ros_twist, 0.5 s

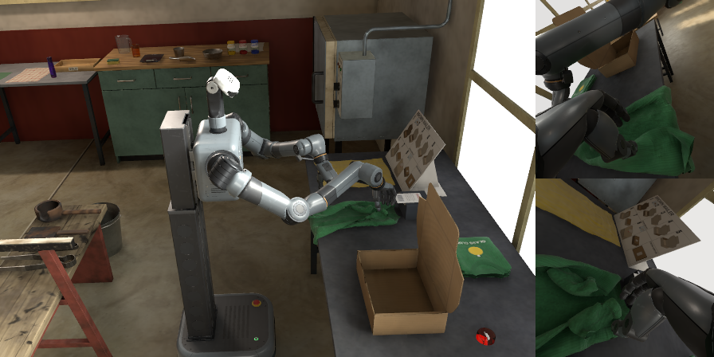R 710 1 82, 11 -7 -99, 63 77 2, 40, tips 17 18 124, 26 75 125, 6 75 125, -15 75 121. L 481 61 113, 0 1 -100, -52 85 0, 37, tips 17 -20 124, 26 -73 125, 6 -73 124, -15 -73 121. Base. Camera 246 -1768 1210, -1 88 -48, 100 -2 -4

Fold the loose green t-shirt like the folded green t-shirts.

right_twist: {linear: {x: 0.010, y: -0.025, z: -0.031}, angular: {x: 0.15, y: -0.01, z: -0.23}}
right_gripper: {position: 0.040}
right_thumb: {thumb_x: 0.000, thumb_y: 0.000, thumb_z: 0.000}
right_index: {index_x: 0.000, index_y: 0.000, index_z: 0.000}
right_middle: {middle_x: 0.000, middle_y: 0.000, middle_z: 0.000}
right_ring: {ring_x: 0.000, ring_y: 0.000, ring_z: 0.000}
left_twist: {linear: {x: -0.012, y: -0.150, z: -0.067}, angular: {x: 0.00, y: 0.00, z: -0.29}}
left_gripper: {position: 0.037}
left_thumb: {thumb_x: 0.000, thumb_y: 0.000, thumb_z: 0.000}
left_index: {index_x: 0.000, index_y: 0.000, index_z: 0.000}
left_middle: {middle_x: 0.000, middle_y: 0.000, middle_z: 0.000}
left_ring: {ring_x: 0.000, ring_y: 0.000, ring_z: 0.000}
cmd_vel: {linear: {x: 0.000, y: 0.000}, angular: {z: 0.000}}
